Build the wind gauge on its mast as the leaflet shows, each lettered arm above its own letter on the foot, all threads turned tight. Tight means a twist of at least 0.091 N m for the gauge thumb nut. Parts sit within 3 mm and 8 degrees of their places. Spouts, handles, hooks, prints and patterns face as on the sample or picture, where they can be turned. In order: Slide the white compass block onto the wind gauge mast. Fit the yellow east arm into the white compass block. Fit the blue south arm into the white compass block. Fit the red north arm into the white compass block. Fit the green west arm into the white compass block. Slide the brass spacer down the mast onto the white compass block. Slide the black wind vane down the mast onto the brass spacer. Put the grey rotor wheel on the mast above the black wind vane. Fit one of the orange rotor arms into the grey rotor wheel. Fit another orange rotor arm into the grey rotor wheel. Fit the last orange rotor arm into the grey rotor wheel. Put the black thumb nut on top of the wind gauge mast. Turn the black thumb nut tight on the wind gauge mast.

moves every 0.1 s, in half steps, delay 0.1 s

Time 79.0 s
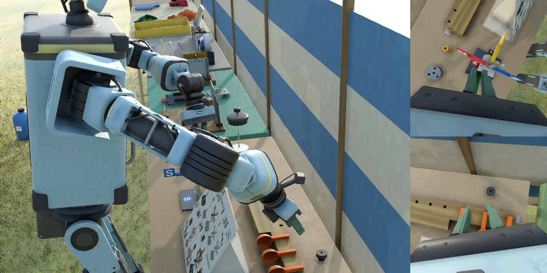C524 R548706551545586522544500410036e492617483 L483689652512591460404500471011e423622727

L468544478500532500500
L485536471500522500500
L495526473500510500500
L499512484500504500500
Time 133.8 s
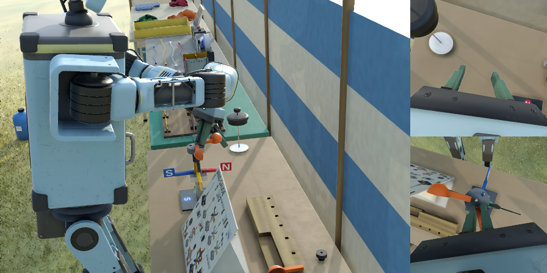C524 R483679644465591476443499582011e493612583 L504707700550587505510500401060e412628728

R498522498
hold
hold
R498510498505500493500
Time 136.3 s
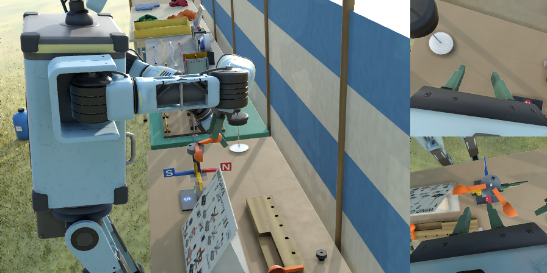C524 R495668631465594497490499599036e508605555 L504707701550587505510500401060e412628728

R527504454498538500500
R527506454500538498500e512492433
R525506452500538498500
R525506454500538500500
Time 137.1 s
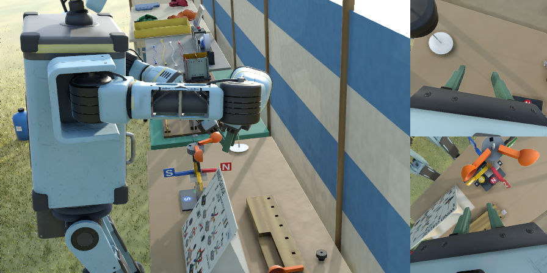C524 R507670610470594515546500589036e511604526 L504707701550587505510500401060e412628728

R525510454500538500500
R525510454498538500500
R523510453498538498500
R523512453500538498500e489492447
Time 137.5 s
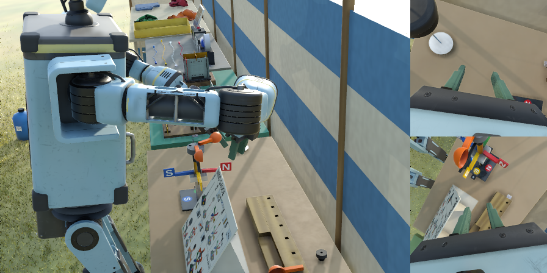C524 R512673600476594523570500572036e509604513 L504707701550587505510500401060e412628728

R525512454500538500500
R524512456498538500500
R523512455498538500500
R523512453498538500500
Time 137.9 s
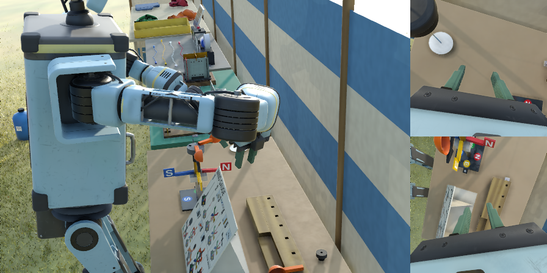C524 R517675590484595528587500549036e506603502 L504707701550587505510500401060e412628728

R523512453498538500500
R525514454500538500500
R523516455500536500500
R523514455498538500500
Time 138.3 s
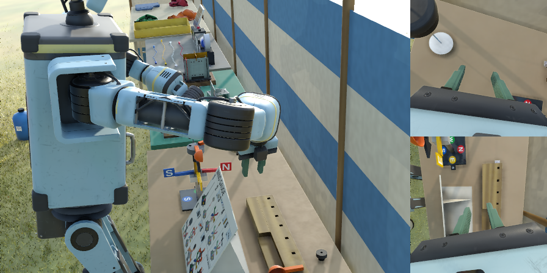C524 R522678580493595531598501522036e502604493 L504707701550587505510500401060e412628728

R523514455498538500500
R523516455498538500500
R523516453498538500500e481496472
R523516453498538498500
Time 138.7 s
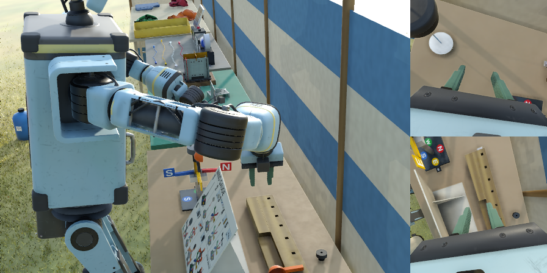C524 R527681570501595530600501493036e497604486 L504707701550587505510500401060e412628728

R524516456500538498500
R521520455500538500500
R523516455498538500500
R523516455498538500500
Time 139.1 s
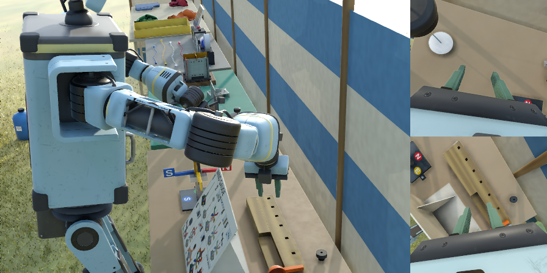C524 R532685560511595528594500465036e493604481 L504707701550587505510500401060e412628728

R523518455500538500500
R522520457500538500500
R522520457498538500500
R522522457498538502500e493502493
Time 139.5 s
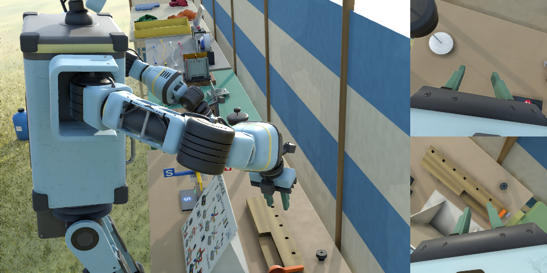C524 R537689551518596524580500440036e490606477 L504707701550587505510500401060e412628728

R523522455500538502500e495500493
R521522455500538500500
R520524457498538500500
R521524461498538500500
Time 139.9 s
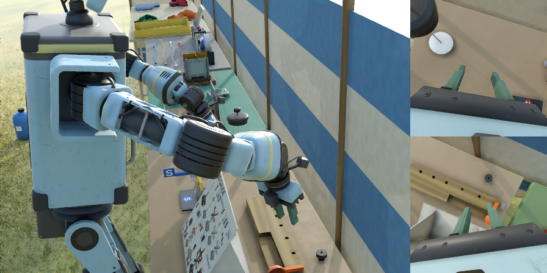C524 R542694541523596517559500419036e489607476 L504707701550587505510500401060e412628728

R519530461498538500500
R517532462500538500500
R517534464500538500500
R516536470500538500500
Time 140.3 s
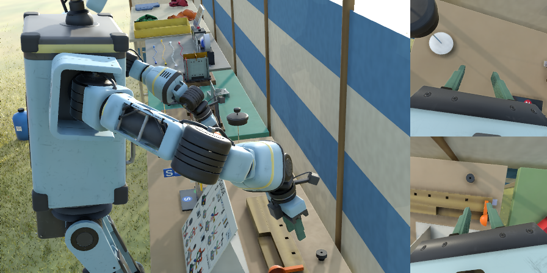C524 R546700533526596509533500406036e489610476 L504707701550587505510500401060e412628728

R510540477500534500500
R507538485498522500500
R503534494498510500500
R500520498500504500500
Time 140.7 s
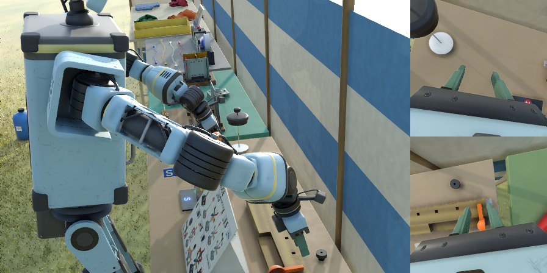C524 R548709528527596503513499401036e490614479 L504707701550587505510500401060e412628728

hold
hold
hold
hold
R498512502500502500500e505500507
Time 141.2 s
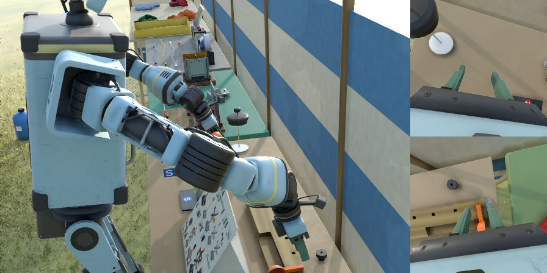C524 R548710528527596503512500401036e490615479 L504707701550587505510500401060e412628728

R495524503500506500490
R497538506500506500500
R495548503500504500500
R498540502
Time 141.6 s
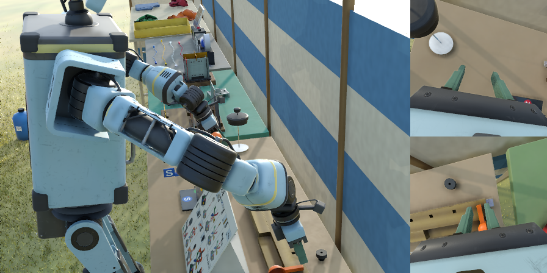C524 R547717529527596502509500400026e492618483 L504707701550587505510500401060e412628728

R500528500
R500514500
R500504500
hold
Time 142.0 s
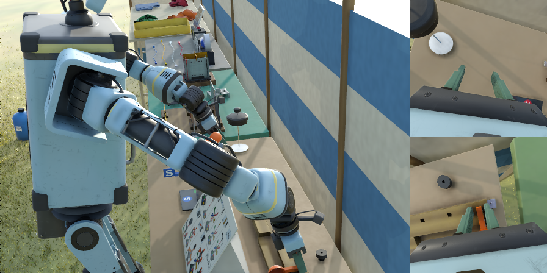C524 R547722529528596502508500400026e492620484 L504707701550587505510500401060e412628728

R500500500500500500474
hold
hold
hold
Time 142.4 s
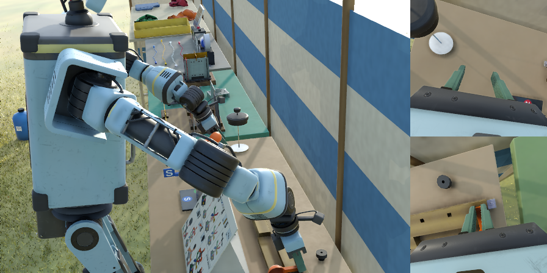C524 R547722529528596502508500400011e492620484 L504707701550587505510500401060e412628728

hold
hold
R500488500
R500472502
R500448510500504500500
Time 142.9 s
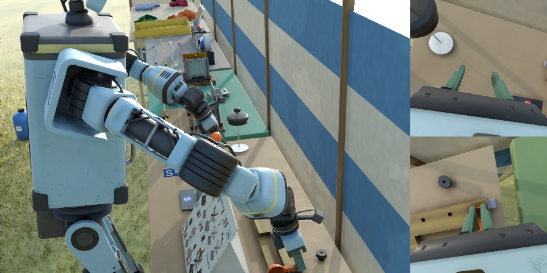C524 R547719529528596502508500400011e491619483 L504707701550587505510500401060e412628728

R498432524e504468491
R496426546500506500500e512468500
R492426568500510502500e520476514
R487430581500510502500e524484527
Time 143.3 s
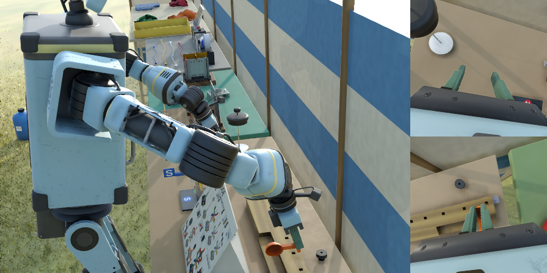C524 R546704538527596501503500400011e493613483 L504707701550587505510500401060e412628728

R486432587500510500500e528484536
R484438588500510500500e530486544
R482444588500510502500e533490551
R481442592500510500500e533488555
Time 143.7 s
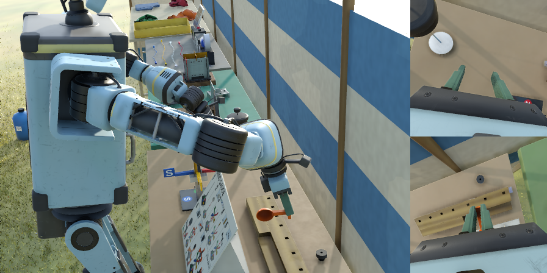C524 R542690557527596499496500400011e500610492 L504707701550587505510500401060e412628728

R475448591500510500500e533490561
R471450592500508500500e531488565
R467454591502508500500e530490571
R462454593502510500500e527490576
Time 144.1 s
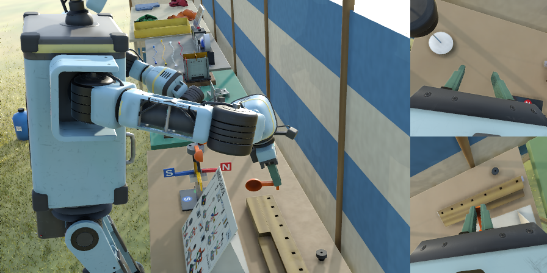C524 R536679577527596497489500401011e507608506 L504707701550587505510500401060e412628728

R459458590500510502500e522492581
R455458591500510500500e517490584
R449464588500510500500e515492586
R443472587500510500500e510496587
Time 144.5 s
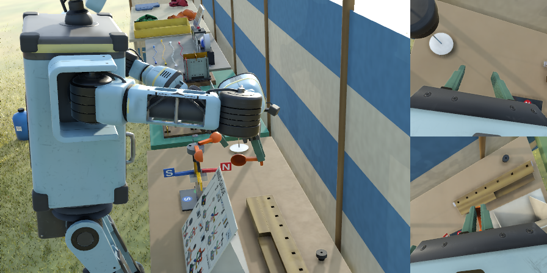C524 R526670597526596495481500402011e511606524 L504707701550587505510500401060e413628728

R440472584500508500500e504496588
R434472583502508500500e498496589
R428480580502510502500e491498590
R425486576500510502500
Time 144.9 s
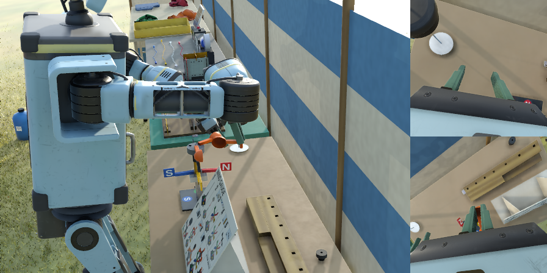C524 R512665615525597493475500403011e510605543 L504707701550587505510500401060e412628728

R421488575500508500500
R416496570502508500500
R415498566502510500500
R411504561500510500500
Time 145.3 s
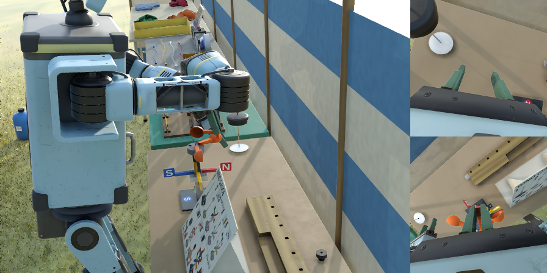C524 R494663630525597492468500405011e505607562 L504707701550587505510500401060e412628728

R410512559500510500500
R415524553502508500500
R427534543502508500500
R457536525
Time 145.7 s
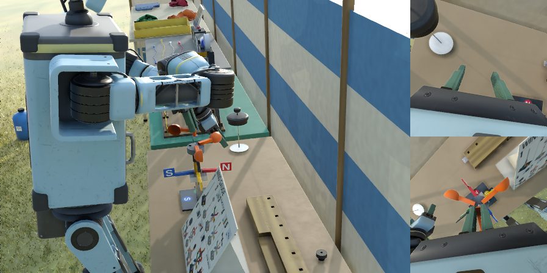C524 R476668642524597490461500408011e496611578 L504707701550587505510500401060e412628728

R488532510500504500500
R502520500
hold
hold
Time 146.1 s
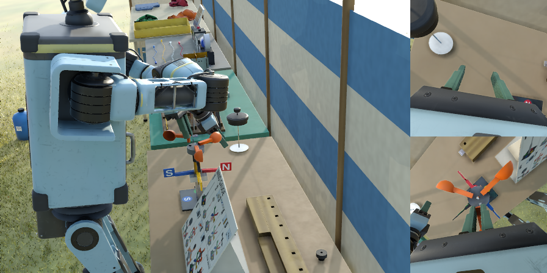C524 R474673643524597490460500408011e494613580 L504707701550587505510500401060e413628728

hold
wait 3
R502500498500500502500
R505504497
R505506495501498504500
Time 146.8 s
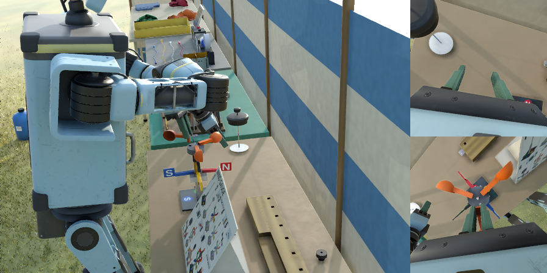C524 R475673643523597489460500408011e495614579 L504707701550587505510500401060e412628728

R505506495
R500508498
R498512502
R498512502
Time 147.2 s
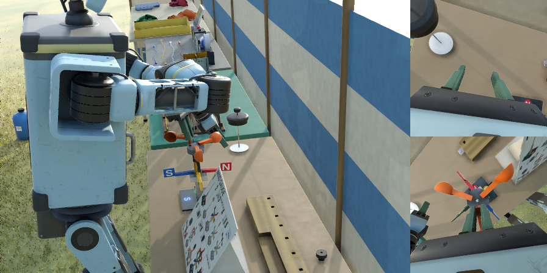C524 R475674642522597490461500408011e495615578 L504707701550587505510500401060e412628728

R500510500
R500512500
R500512500500502500500
R500512500500504500500
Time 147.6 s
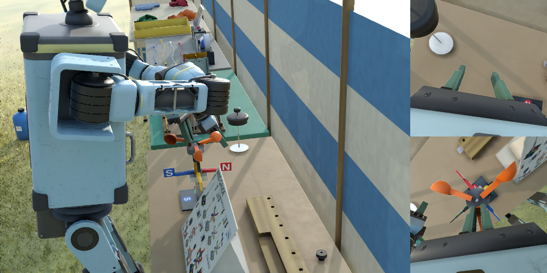C524 R475677642522597490460500408011e495616578 L504707701550587505510500401060e412628728

R500514500
R500518500500502500500
R500518500
R500518500
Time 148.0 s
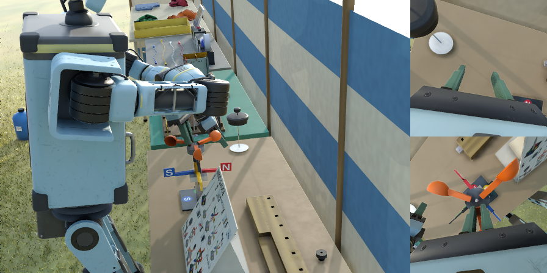C524 R475678642522597490459500409011e494617579 L504707701550587505510500401060e412628728

R500520500
R500522500
R500522500
R500500500
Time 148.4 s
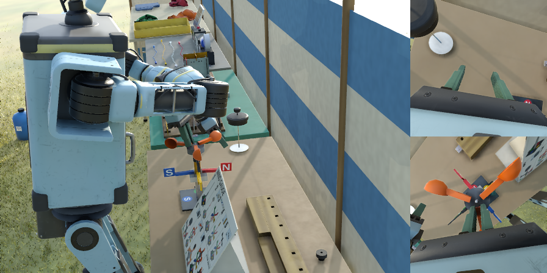C524 R475680642523597489459500409011e494617579 L504707700550587505510500401060e412628728

hold
hold
hold
hold
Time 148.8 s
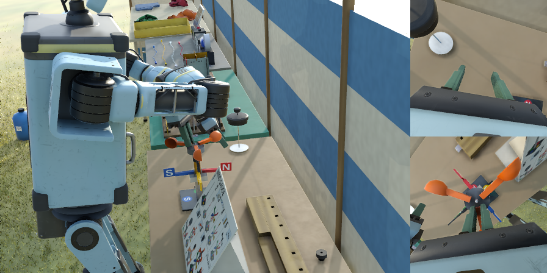C524 R475680642522597490459500409011e494617578 L504707701550587505510500401060e412628728

L500502500
R500500500500500500517
hold
hold
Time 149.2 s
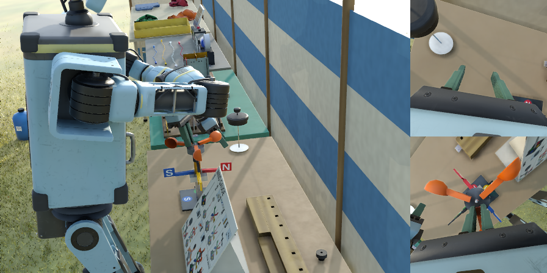C524 R475680642522597490459500409025e494617578 L504707701550587505510500401060e412628728

hold
R500494502
R498480502
R501464496500494502500
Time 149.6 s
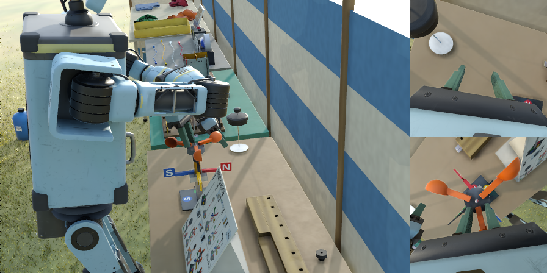C524 R475679642522597490459500409028e494616579 L504707701550587505510500401060e412628728

R512452480502482502500
R530456459501472504500
R549474444501466504500
R559494436499464504526
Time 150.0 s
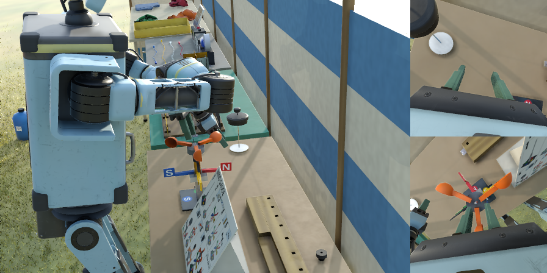C524 R479670637521598494473500404028e502611568 L504707701550587505510500401060e412628728

R561504434499462504500
R561510434499462504500
R561514434499462504500
R561518436499462504500
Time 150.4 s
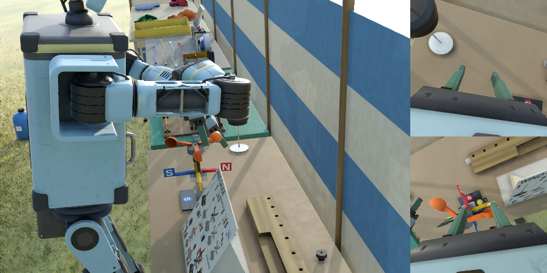C524 R492671622519598500501500400054e509609548 L504707701550587505510500401060e412628728

R561518436499464506500
R561520436499464506500
R561522436499462504500
R561522436497462504500
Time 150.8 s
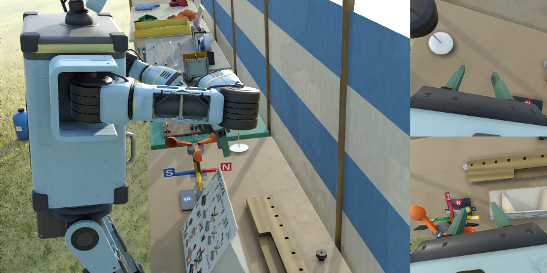C524 R506675608514599505529500404054e511609529 L504707701550587505510500401060e412628728

R561522436497462504500
R558524438497462504500
R558528438497462504500
R560528438497462504500
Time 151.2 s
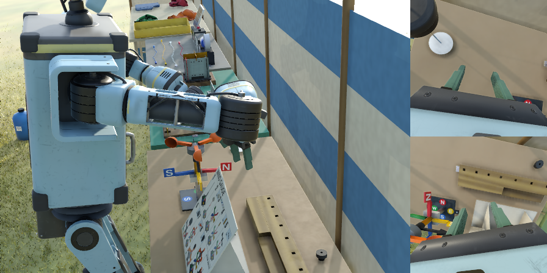C524 R519680595510599507554500416054e509609515 L504707701550587505510500401060e412628728

R560528438497462504500
R558530438497462504500
R558532438495462503500e491498472
R558532438496462501500
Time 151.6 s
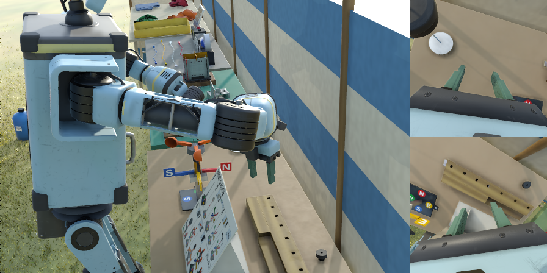C524 R532686581505600507575501434054e506609506 L504707701550587505510500401060e412628728

R560532440496462501500
R556536439495462503500
R558536442496462501500
R556538441496462501500
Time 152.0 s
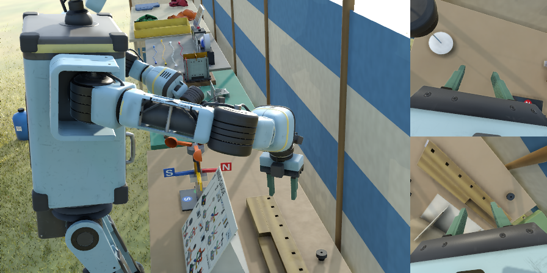C524 R544693568502600505591501458054e505611504 L504707701550587505510500401060e412628728

R556540441496460501500
R555544445496460501500
R553548447496462501500
R546554452496462499500
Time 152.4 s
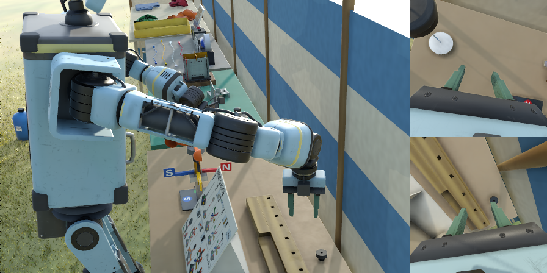C524 R556702555500600503599501486054e505617507 L504707701550587505510500401060e412628728

R538558458496464499500
R528558471496470499500
R515548484498482500500
R505532495
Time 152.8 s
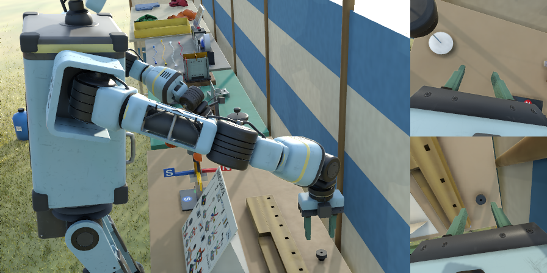C524 R564714547499600500600501509054e505624515 L504707701550587505510500401060e413628728

hold
hold
R500500500
hold
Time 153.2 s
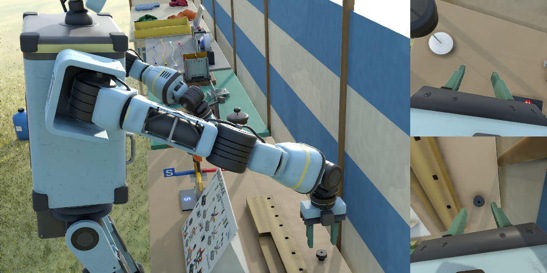C524 R564717547499600500599501510054e504625516 L504707701550587505510500401060e412628728

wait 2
R502508502
R502520502500498500490
R501534504
R501540504
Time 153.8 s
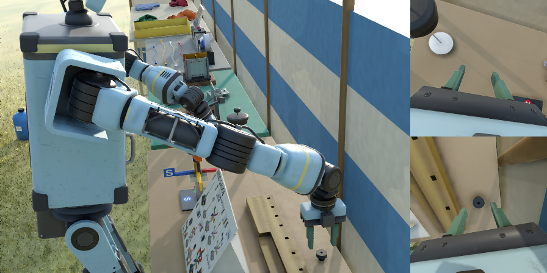C524 R564720547499600500599501511044e504628520 L504707701550587505510500401060e412628728

R499536504500500498500
R500524502
R500512498
hold
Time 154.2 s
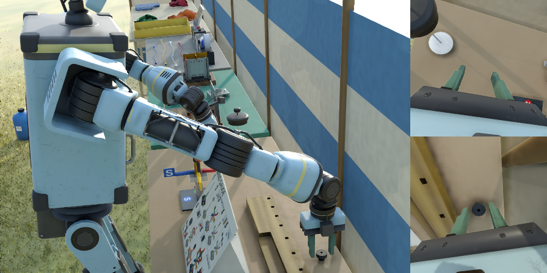C524 R565727548500600500599500511044e503632524 L504707701550587505510500401060e413628728

hold
R500500500500500500479
hold
R500500500
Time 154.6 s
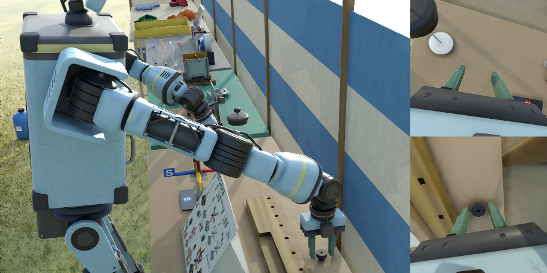C524 R565727548500600500599500511030e503632524 L504707701550587505510500401060e412628728

hold
hold
R500500500500500500492
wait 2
R500484502500498500500
R497466506500496500500
R484444519500486500500
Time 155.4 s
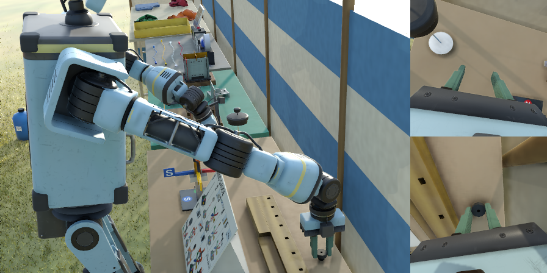C524 R564725548500600500599500512030e503630521 L504707701550587505510500401060e412628728

R467432535500478500500
R454428550500472500500
R444432561500470502500
R437440568500468502500
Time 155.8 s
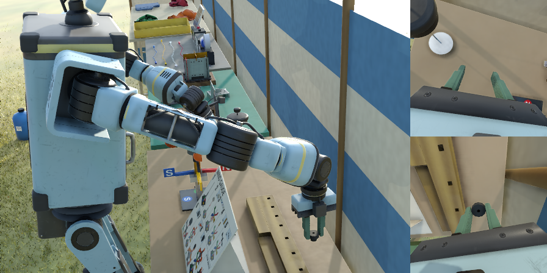C524 R557711557501600500596499529030e505619511 L504707701550587505510500401060e412628728

R434444571500468502500e511462498
R432450573500468502500e512466510
R431452577500470502500
R431454577500470500500
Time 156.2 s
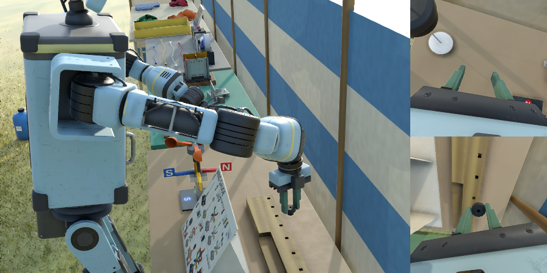C524 R542699572500600500586500551030e508612512 L504707701550587505510500401060e413628728

R431456577500468500500
R429458576500468502500
R429460576500470502500
R429462578502470500500
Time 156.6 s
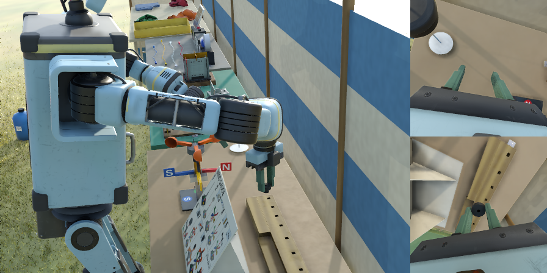C524 R527689589500600499572500570030e510608520 L504707701550587505510500401060e413628728

R429462578502468500500
R429464578500468500500
R429466578500468500500e503482574
R428468580500470500500
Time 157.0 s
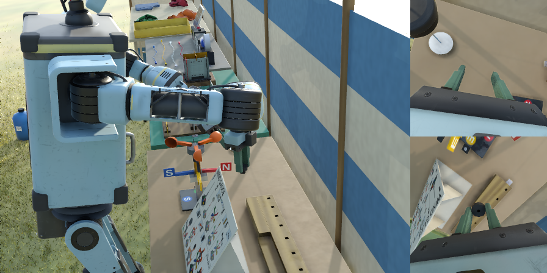C524 R511682606501600500553500585030e511605534 L504707701550587505510500401060e413628728

R427468578500470500500
R427472578500468502500
R428472580500468502500
R429478578500470500500
